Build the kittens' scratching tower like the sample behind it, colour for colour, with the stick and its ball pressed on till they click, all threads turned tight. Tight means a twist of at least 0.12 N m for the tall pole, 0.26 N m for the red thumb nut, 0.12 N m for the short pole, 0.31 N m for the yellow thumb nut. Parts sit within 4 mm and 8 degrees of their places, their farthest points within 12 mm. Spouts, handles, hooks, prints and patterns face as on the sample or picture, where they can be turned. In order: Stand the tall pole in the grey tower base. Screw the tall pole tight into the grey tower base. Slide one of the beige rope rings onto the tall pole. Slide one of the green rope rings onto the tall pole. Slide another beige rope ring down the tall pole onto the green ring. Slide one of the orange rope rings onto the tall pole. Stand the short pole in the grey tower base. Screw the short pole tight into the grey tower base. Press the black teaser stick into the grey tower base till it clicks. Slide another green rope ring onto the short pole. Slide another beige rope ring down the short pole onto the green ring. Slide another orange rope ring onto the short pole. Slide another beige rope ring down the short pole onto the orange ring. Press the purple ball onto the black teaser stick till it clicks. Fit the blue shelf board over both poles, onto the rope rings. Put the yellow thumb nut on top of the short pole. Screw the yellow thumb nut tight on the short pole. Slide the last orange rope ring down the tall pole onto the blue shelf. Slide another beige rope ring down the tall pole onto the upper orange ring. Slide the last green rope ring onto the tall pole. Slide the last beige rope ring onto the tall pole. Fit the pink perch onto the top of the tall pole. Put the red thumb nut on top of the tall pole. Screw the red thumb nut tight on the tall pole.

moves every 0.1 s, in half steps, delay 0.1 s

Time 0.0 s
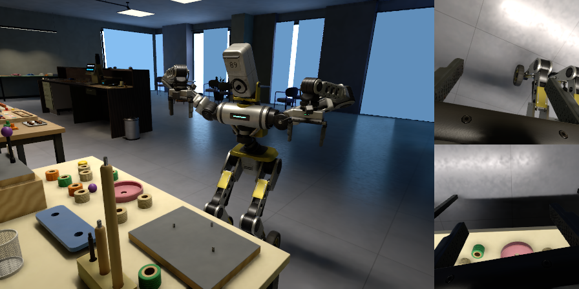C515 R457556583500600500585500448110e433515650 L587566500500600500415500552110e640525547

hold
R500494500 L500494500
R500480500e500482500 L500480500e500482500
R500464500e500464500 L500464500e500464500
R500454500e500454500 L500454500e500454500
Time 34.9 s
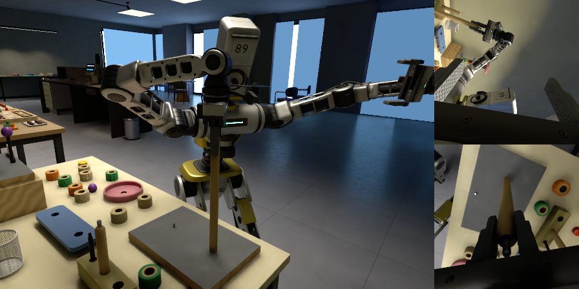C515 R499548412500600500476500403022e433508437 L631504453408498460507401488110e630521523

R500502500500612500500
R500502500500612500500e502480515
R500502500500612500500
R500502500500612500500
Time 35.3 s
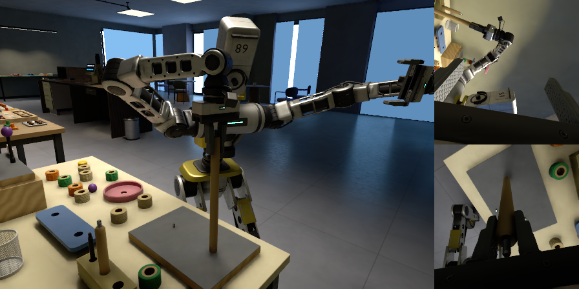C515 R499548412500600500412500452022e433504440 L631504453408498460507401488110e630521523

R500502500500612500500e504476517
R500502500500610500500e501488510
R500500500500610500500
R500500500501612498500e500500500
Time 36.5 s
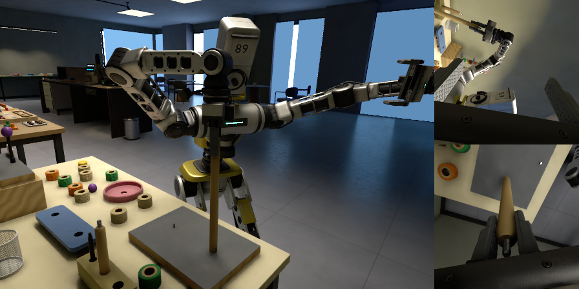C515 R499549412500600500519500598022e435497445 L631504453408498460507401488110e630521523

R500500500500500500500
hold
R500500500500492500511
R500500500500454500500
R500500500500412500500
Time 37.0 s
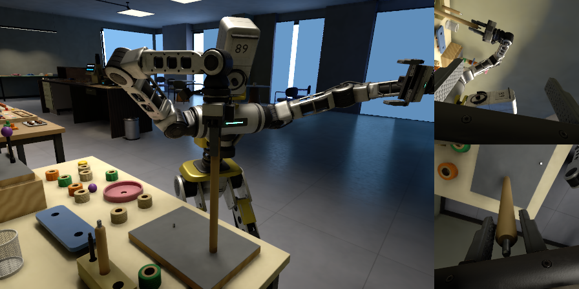C515 R499549412500600500512500599033e435497445 L631504453408498460507401488110e630521523

R500500500500392500500e494520484
R500500500500390500500
R500500500500388500500
R500502500500388500500
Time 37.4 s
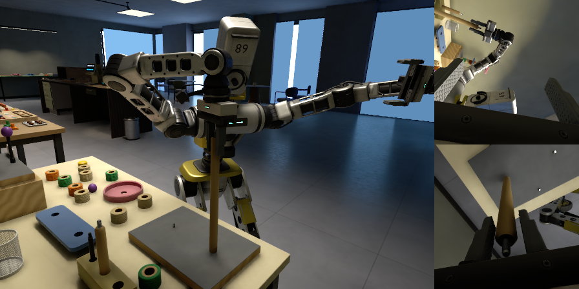C515 R499548412500600500439500579033e433502441 L631504453408498460507401488110e630521523

R500500500500390500500e496518488
R500500500500388500500
R500500500500388500500
R500502500500388500500e498516489
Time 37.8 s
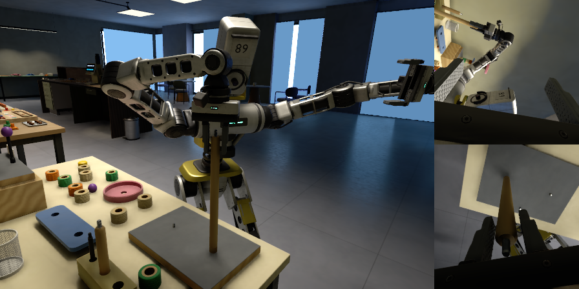C515 R499549412500600500400500498033e433507437 L631504453408498460507401488110e630521523

R500500500498388499500
R502500501500388500500
R500500500500390500500
R500500500500390500500e500514493
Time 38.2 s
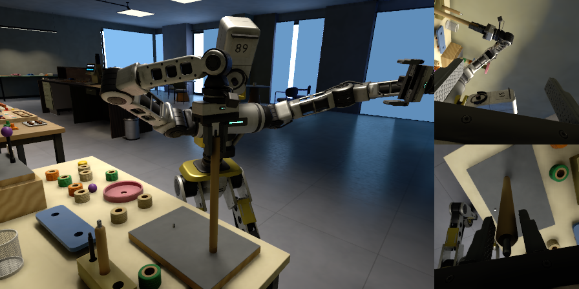C515 R499549412500600500427500432033e433510435 L631504453408498460507401488110e630521523

R500500500500388500500
R500500500500388500500
R500500500500388500500
R500500500500388500500e500512493
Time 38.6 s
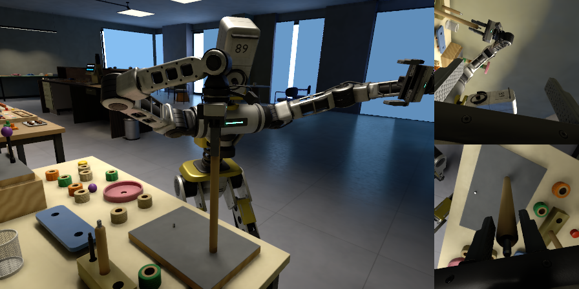C515 R499549412500600500500500400033e433514433 L631504453408498460507401488110e630521523

R500500500500388500500
R500500500500390500500
R500502500500390500500e499500502
R500500500500388500500
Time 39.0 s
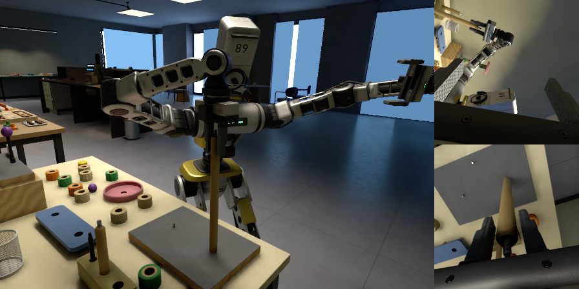C515 R499549412500600500574500432033e433517431 L631504453408498460507401488110e630521523

R500498500500388500500e500500500
R500500500500388500500e498494503
R500500500500388500500
R500500500500388500500
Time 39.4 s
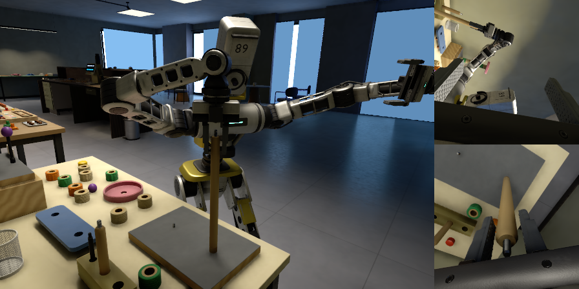C515 R499548412500600500598500519033e433516432 L631504453408498460507401488110e630521523

R501502498500388500500e502512494
R500500500500396500500
R499500502500434500500
R500500500500476500500
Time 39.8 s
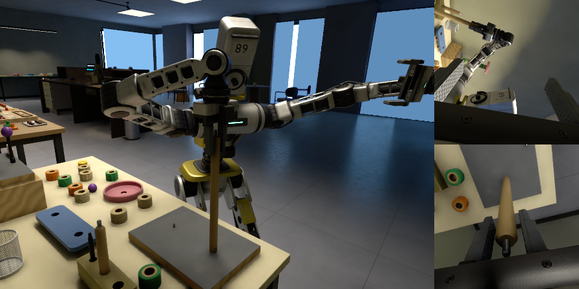C515 R499548412500600500565500576033e434518431 L631504453408498460507401488110e630521523

hold
R500500500500500500483
hold
hold
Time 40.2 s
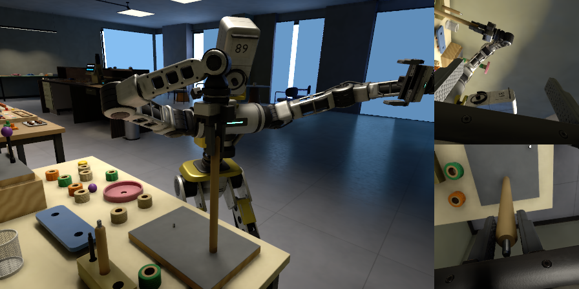C515 R499549412500600500562500579022e434519430 L631504453408498460507401488110e630521523

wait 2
R500502500500502500493
R500502500500508500504
R500504500500546500500
R500504500500588500500e496488507
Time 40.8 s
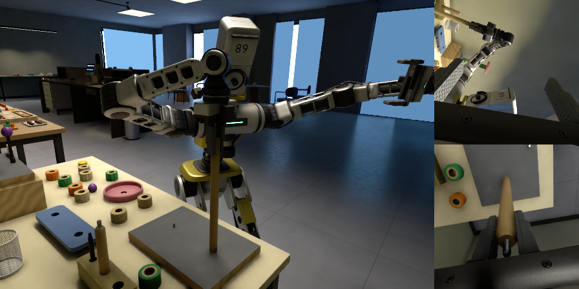C515 R499549412500600500572500569022e434519431 L631504453408498460507401488110e630521523

R500504500500608500500
R500504500500612500500
R500502500500612500500e496484510
R500502500500612500500
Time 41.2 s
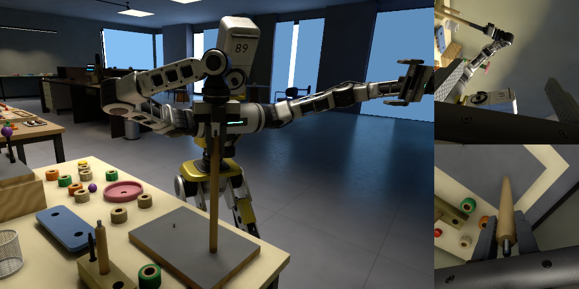C515 R499549412500600500600500506022e433516432 L631504453408498460507401488110e630521523

R500502500500612500500
R500502500500612500500e498484511
R500502500500612500500
R500502500500612500500
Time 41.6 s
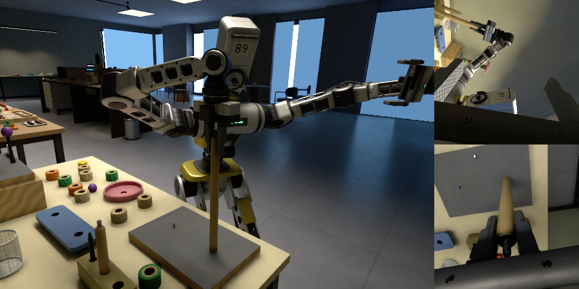C515 R499549412500600500572500430022e433513434 L631504453408498460507401488110e630521523

R498502499500612500500e498484511
R497502501501612498500
R499502502500612500500e499480513
R499502502500612500500
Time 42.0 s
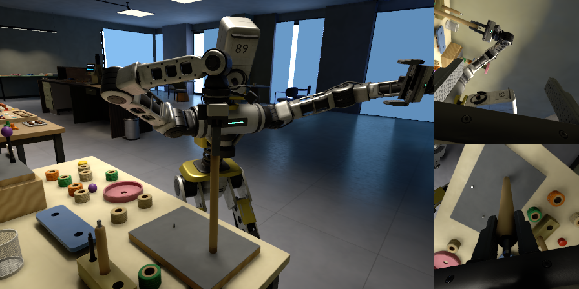C515 R499549412500600500497500400022e433510436 L631504453408498460507401488110e630521523

R499502502500612500500
R499502502500610500500e500480514
R499502502500610500500
R499502502500612500500
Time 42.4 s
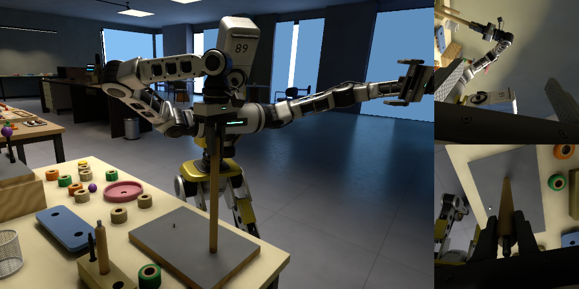C515 R499549412500600500425500434022e433505439 L631504453408498460507401488110e630521523

R499502502500612500500e504478517
R499502502501612498500
R499502502501612498500
R499502502500610500500e501494506
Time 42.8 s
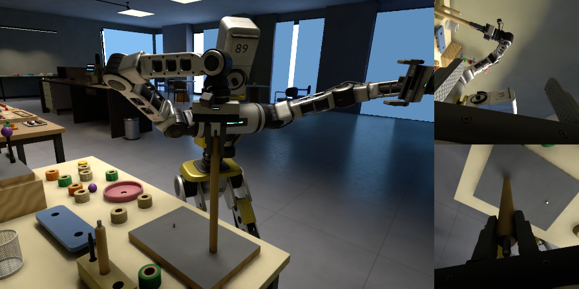C515 R499549412500600500402500522022e434500443 L631504453408498460507401488110e630521523

R499502502500610500500e499506494
R499500502501612498500
R500500500501612498500e500500500
R502500501500612500500
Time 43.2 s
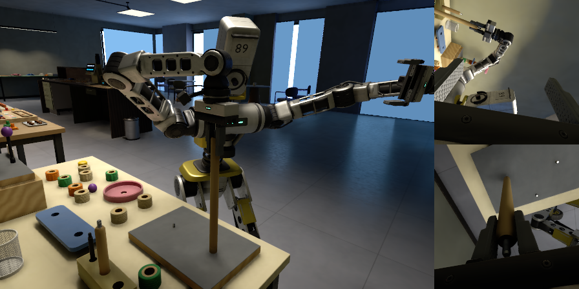C515 R499549412500600500450500587022e434500443 L631504453408498460507401488110e630521523

R500500500500612500500
R500500500501604498500
R500500500500564500500
R500500500500524500500
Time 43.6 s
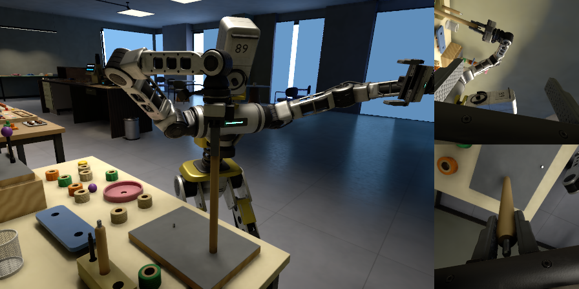C515 R499549412500600500514500599022e434498444 L631504453408498460507401488110e630521523

hold
hold
R500500500500454500511
R500500500500408500500
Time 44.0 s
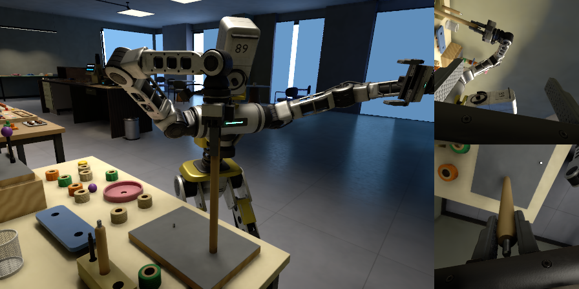C515 R499549412500600500506500600031e434498444 L631504453408498460507401488110e630521523

R500500500500390500500
R500500500500388500500
R500500500500388500500
R500500500500390500500e496518488
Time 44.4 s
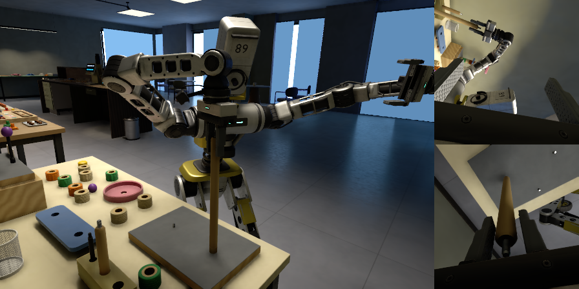C515 R499549412500600500438500579033e433502441 L631504453408498460507401488110e630521523

R500500500500390500500
R502500501500388500500
R500502500500388500500
R500502500500390500500e498514492
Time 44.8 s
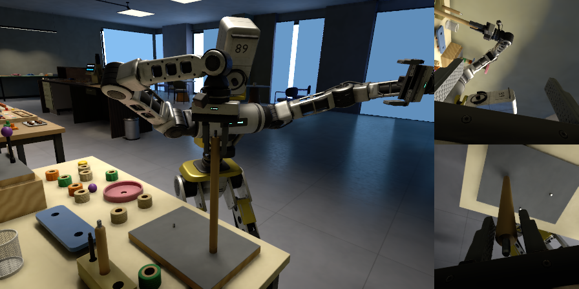C515 R499549412500600500400500508033e433507438 L631504453408498460507401488110e630521523

R500500500500390500500
R500500500500390500500
R500500500500390500500
R500500500500388500500e498514492
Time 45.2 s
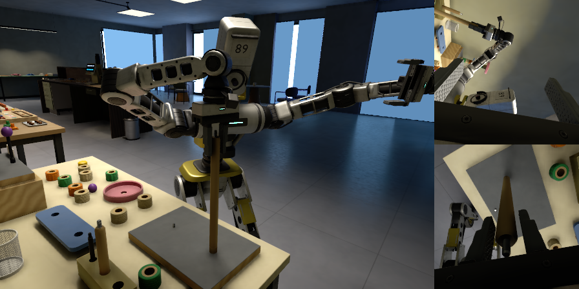C515 R499549412500600500426500433033e433510435 L631504453408498460507401488110e630521523

R500500500500388500500
R500500500500390500500
R500502500500390500500
R500500500500388500500e499512494
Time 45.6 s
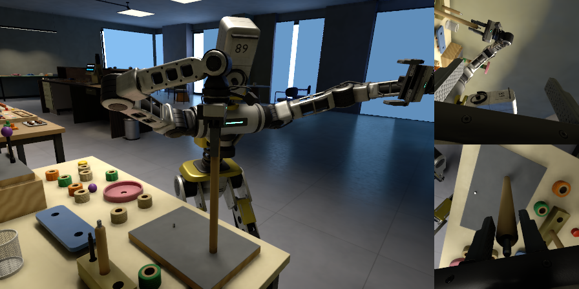C515 R499549412500600500509500400033e433515433 L631504453408498460507401488110e630521523

R500500500500388500500
R500500500500390500500
R500500500500390500500e500500500
R500500500500388500500
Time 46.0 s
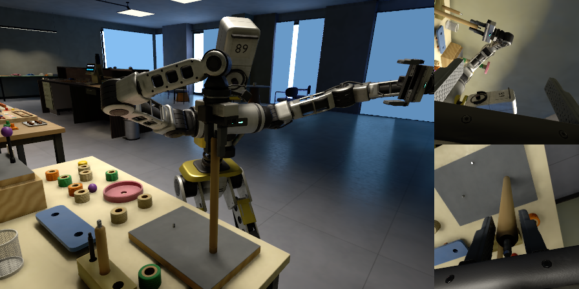C515 R499549412500600500579500439033e433517432 L631504453408498460507401488110e630521523

R502498501500388500500e501502498
R500502500500396500500e498496503
R500500500500436500500
R500498500500476500500
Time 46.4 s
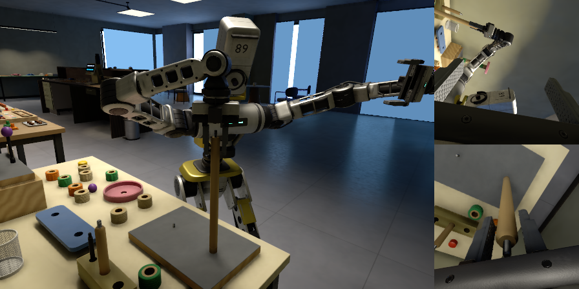C515 R499549412500600500600500503033e433516432 L631504453408498460507401488110e630521523

hold
R500502500500500500484
hold
hold
